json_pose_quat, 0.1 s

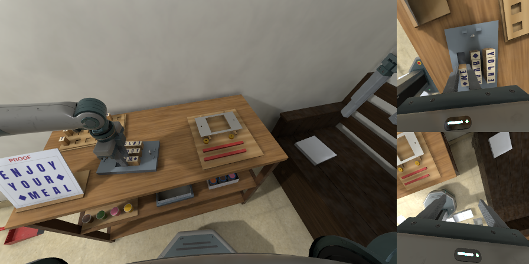R 388 -473 325, 0 0 -100, -30 -96 0, 102. L 460 274 48, 0 1 -100, 100 0 0, 23. Base. Camera 131 -6 591, 65 -4 -76, -6 -100 0
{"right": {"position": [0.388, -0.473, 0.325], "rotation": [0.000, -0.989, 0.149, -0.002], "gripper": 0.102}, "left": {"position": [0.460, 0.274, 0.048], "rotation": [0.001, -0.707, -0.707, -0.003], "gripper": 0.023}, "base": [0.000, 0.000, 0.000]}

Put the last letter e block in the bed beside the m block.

{"left": {"position": [0.460, 0.275, 0.047], "rotation": [0.002, -0.707, -0.707, -0.004], "gripper": 0.033}}
